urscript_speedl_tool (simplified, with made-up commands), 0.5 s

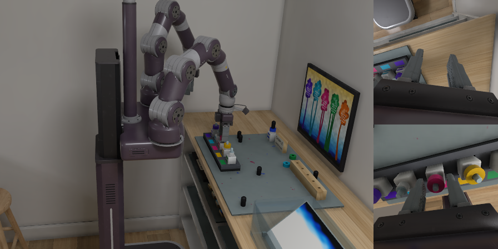R 199 806 1748, -1 100 0, 13 0 -99, 41. L 39 694 2038, 0 100 0, 28 0 96, 46. Base. Camera 898, 2 40 92, 100 -4 0

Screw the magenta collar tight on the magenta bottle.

right: speedl(in_tool([0.001, 0.002, 0.001, -0.02, 0.02, -0.83]), a=5)
right: rq_move(190)
left: speedl(in_tool([0.000, 0.000, 0.000, 0.00, 0.00, 0.00]), a=5)
left: rq_move(129)
set_base([0.000, 0.000, 0.000])
